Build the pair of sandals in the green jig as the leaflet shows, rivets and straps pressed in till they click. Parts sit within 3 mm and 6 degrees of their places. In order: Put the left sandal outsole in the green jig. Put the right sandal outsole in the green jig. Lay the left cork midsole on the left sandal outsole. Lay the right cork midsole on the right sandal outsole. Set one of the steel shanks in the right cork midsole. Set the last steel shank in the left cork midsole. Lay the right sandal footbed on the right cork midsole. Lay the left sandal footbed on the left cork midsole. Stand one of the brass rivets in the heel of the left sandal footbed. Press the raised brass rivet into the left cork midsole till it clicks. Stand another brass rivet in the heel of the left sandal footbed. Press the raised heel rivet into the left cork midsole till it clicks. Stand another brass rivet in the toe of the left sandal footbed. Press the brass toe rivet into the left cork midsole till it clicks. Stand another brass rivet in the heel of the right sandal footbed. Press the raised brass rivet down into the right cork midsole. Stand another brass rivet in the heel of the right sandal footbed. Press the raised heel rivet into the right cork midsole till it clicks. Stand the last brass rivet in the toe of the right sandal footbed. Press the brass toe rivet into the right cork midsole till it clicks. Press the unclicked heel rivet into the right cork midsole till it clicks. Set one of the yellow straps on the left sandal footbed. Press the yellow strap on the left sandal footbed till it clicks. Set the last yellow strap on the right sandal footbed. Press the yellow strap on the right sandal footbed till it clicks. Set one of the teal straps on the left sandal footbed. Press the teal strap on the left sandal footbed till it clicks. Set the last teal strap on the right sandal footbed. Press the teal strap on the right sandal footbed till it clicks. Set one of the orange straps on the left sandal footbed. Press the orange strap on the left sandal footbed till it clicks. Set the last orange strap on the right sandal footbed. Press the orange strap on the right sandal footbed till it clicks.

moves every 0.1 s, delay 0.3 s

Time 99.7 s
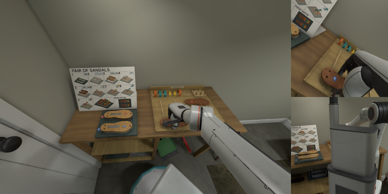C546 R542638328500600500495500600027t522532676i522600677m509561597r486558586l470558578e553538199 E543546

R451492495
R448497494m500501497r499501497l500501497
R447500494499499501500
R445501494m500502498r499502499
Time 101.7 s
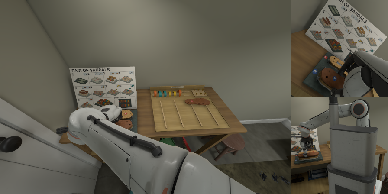C546 R453633318501600500493500600028t522532677i522600678m509564589r485560580l469560572e543535233 E543546

hold
hold
R501503502500501498500
R501507503501502497500
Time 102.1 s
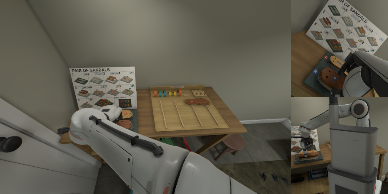C546 R453634318500600500492500600028t522532677i522600678m509564589r485560580l469560572e543534232 E543546

R501509503
R501508501500501499500
R501506500
hold
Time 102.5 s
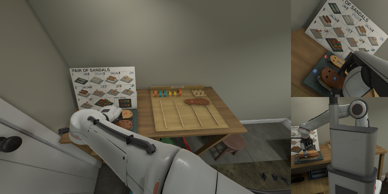C546 R453636319503600501494499600028t522532677i522600678m509564589r485560580l469560572e541535234 E543546

hold
Rt501513498i501488498
Rt499500500i500499500
Rt500499500i500501500
Rt500499500i500502500
Rt500499500i500502500
Rt500498500i500502500
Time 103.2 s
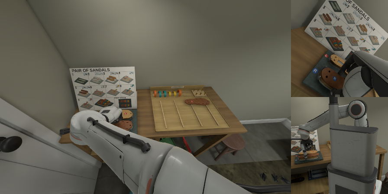C546 R453637319503600501494500600029t522531677i521600678m509564589r485560580l469560572e539535235 E543546

Rt500497500i500503500
Ri500501500
Rt500498500i500501500m500499507r500498506l500499502
Rm500497510r501498505l500497508
R502495500i500501500m500497511r501496506l500498505
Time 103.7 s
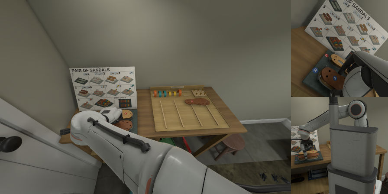C546 R453638319503600500494500600035t522528677i521605678m509564589r485560580l469560572e539535235 E543546

R503487500m500500509r501499507l501498508
R510482503m500501506r500499506l501499505
R520483508m499501504r499501505l501499505
R531488512r499500503
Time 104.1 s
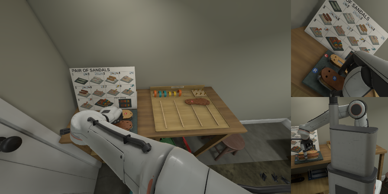C546 R454635319503600500494500600035t522527677i521605678m509561601r487557587l469557579e541535234 E543546

R540493515m500500501r500500503l501500502
R547497517m500500501r500500502
R550499519
R550499519
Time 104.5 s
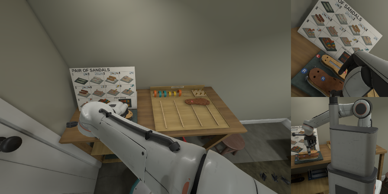C546 R463630323503600500494500600036t522527677i522606678m508561605r486557592l469556584e546534231 E543546

R550499519
R551499519501501500500
R551500518
R551499518
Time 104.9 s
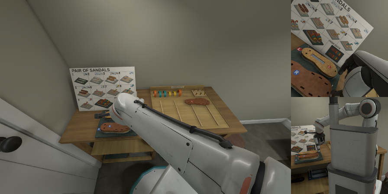C546 R484630332502600500494500600036t522527677i522606678m509561605r486557594l470556585e553534225 E543546

R550499519
R550499519
R550500519
R551500519500501500500
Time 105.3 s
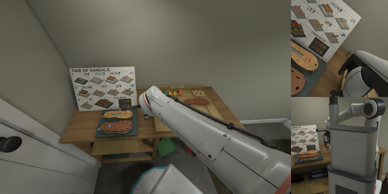C546 R509630341501600500495500600036t522527677i522606678m509561605r486557594l470556585e556534219 E543546

R551499519
R551499519501501499500
R551499518
R550500518501501499500
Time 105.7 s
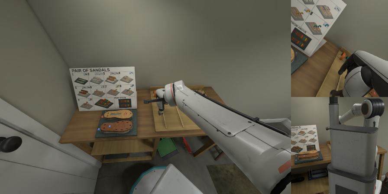C546 R527630349500600499495501600036t522527677i522606678m509561605r486557594l470556585e554534219 E543546

R550499518
R551500518
R550499518500501499500
R551499519
